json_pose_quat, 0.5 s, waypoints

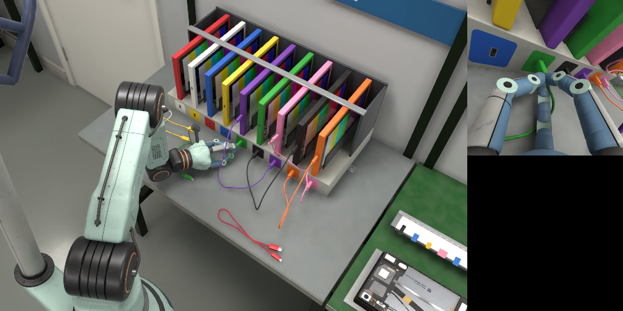R 562 128 37, 87 -45 -19, -44 -89 9, 0, tips 0 -7 146, 5 3 146, -7 2 148. Base. Camera -176 -458 1205, 48 38 -79, 61 -79 -1
{"arm": {"position": [0.562, 0.128, 0.037], "rotation": [0.179, 0.756, -0.147, 0.612], "gripper": 0.000, "thumb": [0.000, -0.007, 0.146], "index": [0.005, 0.003, 0.146], "middle": [-0.007, 0.002, 0.148]}, "base": [0.000, 0.000, 0.000]}

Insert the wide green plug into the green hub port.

{"arm": {"position": [0.549, 0.143, 0.047], "rotation": [0.180, 0.756, -0.147, 0.612], "gripper": 0.023, "thumb": [0.000, -0.018, 0.147], "index": [0.017, 0.009, 0.147], "middle": [-0.017, 0.011, 0.146]}}
